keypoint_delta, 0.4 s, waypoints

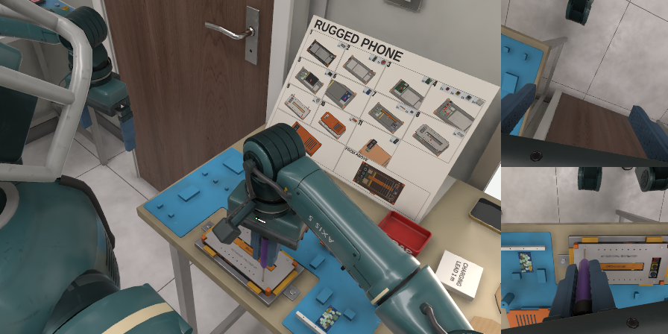R 40 543 387, 0 100 0, -87 0 49, 14. L -262 513 644, -1 100 1, -84 -1 54, 110. Base. Camera 1495, 2 68 73, 100 -3 0

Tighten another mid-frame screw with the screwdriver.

R499508499490499509512499493 L500500500 B500500500
